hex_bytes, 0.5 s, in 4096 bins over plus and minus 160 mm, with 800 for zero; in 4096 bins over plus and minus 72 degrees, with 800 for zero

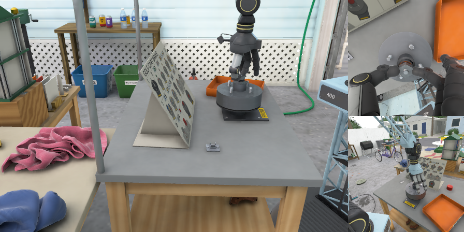R 252 398 1141, 0 100 3, 54 -2 84, 26, tips 0 -26 157, 30 95 176, 0 23 160, -30 95 176. Base. Camera 555, 0 44 90, 100 1 0

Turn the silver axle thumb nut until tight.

8008008008077FCCA7ECC800800800800800800800800800800800800800800800
